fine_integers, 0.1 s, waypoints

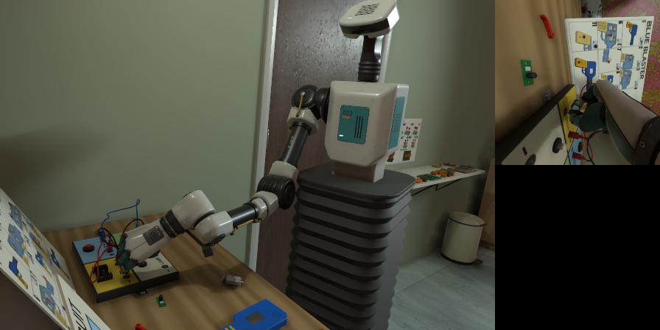R 646 -301 51, 13 -64 -75, 99 14 6, 2, tips 15 33 125, 17 55 126, 7 45 65, -10 43 57, -22 41 52. Base. Camera 1079 367 501, -78 -58 -22, -61 79 7
64577,-30100,5106,16677,18741,-5605,220,1459,3268,12455,1653,5494,12630,659,4483,6480,-1035,4278,5740,-2186,4111,5225,0,0,0

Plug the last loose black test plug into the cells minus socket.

64543,-30110,5061,16689,18759,-5604,11,1609,4566,12103,1852,4090,12175,659,4483,6380,-971,4248,5769,-2165,4065,5218,22,-10,8
